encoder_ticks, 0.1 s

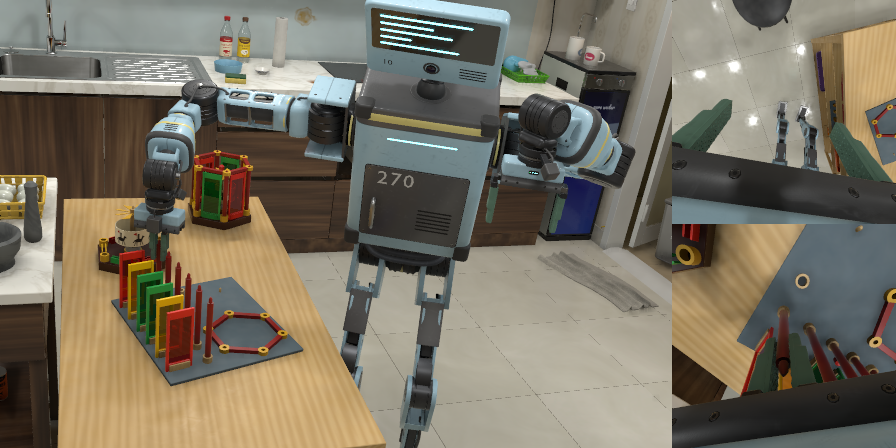R joints 95 95 -94 101 -92 72 7, 336 -585 137, 0 0 -100, 1 100 0, 13. L joints 125 29 -76 71 -83 115 -134, 549 212 460, 0 0 -100, 0 -100 0, 110. Torso joints 466. Base. Camera 1977 6 1025, -91 -9 -41, -15 98 11
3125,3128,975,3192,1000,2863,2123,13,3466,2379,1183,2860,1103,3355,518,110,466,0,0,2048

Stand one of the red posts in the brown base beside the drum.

3174,3150,989,3211,1007,2921,2118,7,3475,2380,1186,2861,1104,3359,520,110,463,0,0,2048
